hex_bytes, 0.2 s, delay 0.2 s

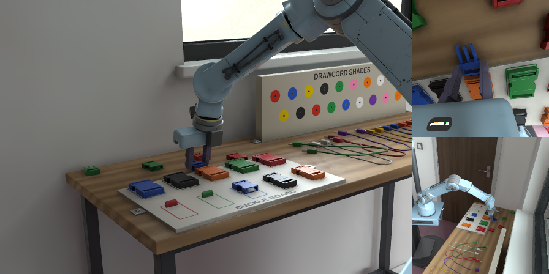R -17 332 1120, -14 97 22, 85 0 53, 33. Base. Camera 1160, -1 24 97, 100 3 0

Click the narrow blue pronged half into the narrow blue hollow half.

63D80E7178038037F3ADA800800800
